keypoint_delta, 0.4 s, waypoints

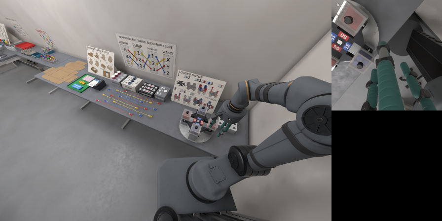R 301 575 309, -2 100 1, 84 2 -55, 60. Base. Camera 1633, 0 79 61, 100 0 0

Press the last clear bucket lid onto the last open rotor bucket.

done
